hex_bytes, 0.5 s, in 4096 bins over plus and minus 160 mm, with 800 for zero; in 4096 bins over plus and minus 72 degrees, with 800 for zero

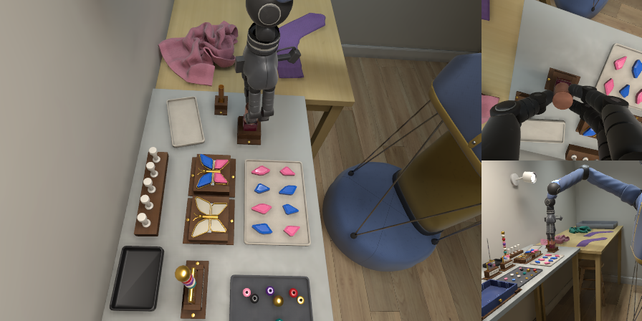R 61 533 452, -1 100 1, 22 1 -98, 23, tips 0 -24 176, 15 20 178, -15 22 178. Camera 637, 5 87 49, 100 -6 0

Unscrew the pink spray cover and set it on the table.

7E78067FC7FC801280F3380084E7CD8007B37DA8007B37DA
